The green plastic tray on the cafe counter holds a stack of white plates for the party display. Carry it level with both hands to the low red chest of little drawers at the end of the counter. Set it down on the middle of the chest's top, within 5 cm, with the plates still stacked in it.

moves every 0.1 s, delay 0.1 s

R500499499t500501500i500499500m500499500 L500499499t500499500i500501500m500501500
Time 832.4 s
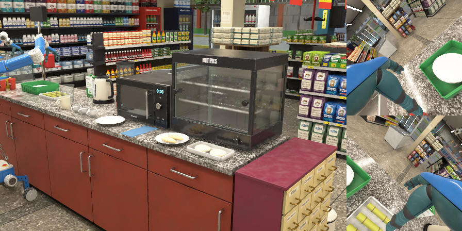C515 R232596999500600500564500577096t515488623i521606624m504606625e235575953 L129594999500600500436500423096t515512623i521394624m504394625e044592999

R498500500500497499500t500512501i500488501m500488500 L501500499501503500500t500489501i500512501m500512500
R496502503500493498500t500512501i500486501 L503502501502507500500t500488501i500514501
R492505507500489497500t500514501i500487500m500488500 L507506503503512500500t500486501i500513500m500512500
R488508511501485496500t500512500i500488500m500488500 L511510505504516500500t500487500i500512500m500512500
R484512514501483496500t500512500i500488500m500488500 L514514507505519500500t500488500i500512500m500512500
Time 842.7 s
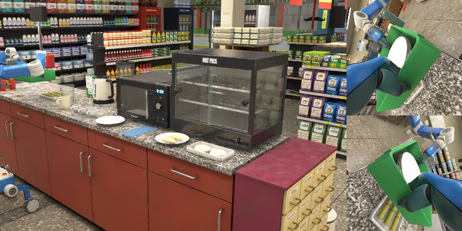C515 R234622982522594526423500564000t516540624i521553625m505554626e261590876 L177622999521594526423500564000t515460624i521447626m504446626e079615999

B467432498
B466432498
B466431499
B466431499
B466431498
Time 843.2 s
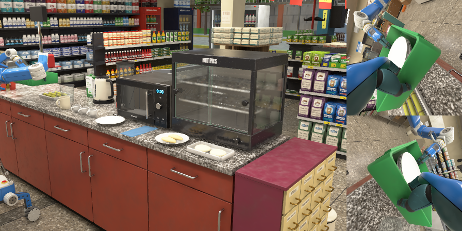C515 R250622945522594526424500565000t516540624i521553625m505554626e277590840 L194622992521594526423499564000t515460624i521447626m504446626e096615999

B466431498
B467432499
B468434499
B469436499
B471440499
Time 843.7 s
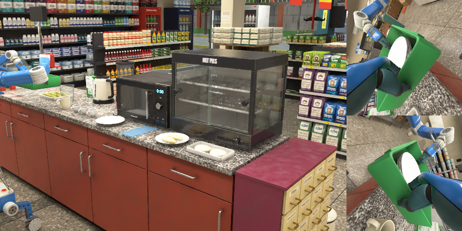C515 R266622909522594526424500565000t516540624i521553625m505554626e292590804 L210622957521594526424499565000t515460624i521447626m504446626e112615968

B472443499
B474446499
B476450499
B478456499
B480460499
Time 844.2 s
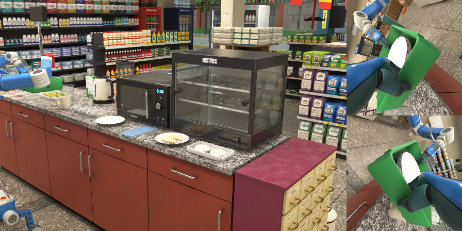C515 R279622881522594526424500565000t516540624i521553625m505554626e304590776 L223622929521594526424499565000t515460624i521447626m504446626e124615941

B483465499
B486470499
B488476499
B491482500
B494488500
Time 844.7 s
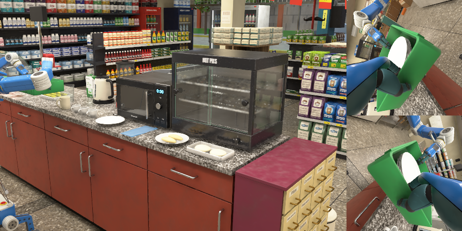C515 R285622866522594526424500566000t516540624i521553625m505554626e310590761 L229622914521594526424499565000t515460624i521447626m504446626e130615926

B497494500
B499497500
B500497500
B500493500
B500489500
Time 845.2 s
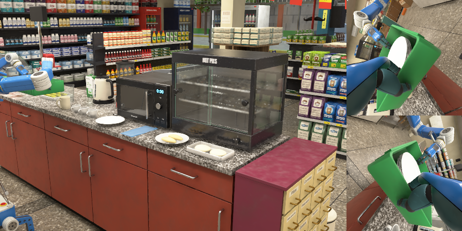C515 R285622865522594525424500566000t516540624i521553625m505554626e311590759 L230622913522594526424500565000t515460624i521447626m504446626e132615924

B501485500
B501482500
B500478500
B499475500
B500472500
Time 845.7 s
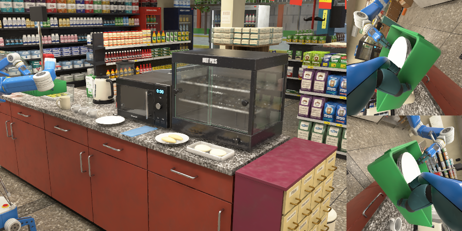C515 R294622858522594525425500566000t516540624i521553625m505554626e319590752 L238622906522594526424500565000t515460624i521447626m504446626e140615917

B500469500
B500465501
B500461501
B500458500
B500455500
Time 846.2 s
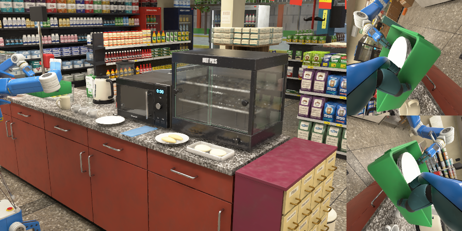C515 R307622846522594525424500565000t516540624i521553625m505554626e333590740 L251622894522594526424500565000t515460624i521447626m504446626e154615905

Rt504534482 B500452500
B500450500
B500446500
Li497527485 B500444501
B500441501
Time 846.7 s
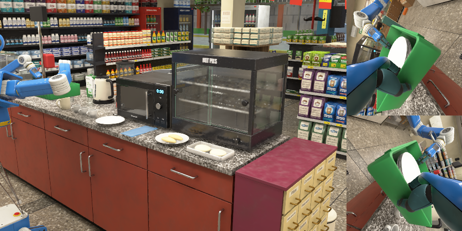C515 R327622829522594525424500565000t516540624i521553625m505554626e353590723 L271622876522594526424500565000t515460624i521447626m504446626e174615888

B500439500
B500436500
B500435500
B500433500
B500430501
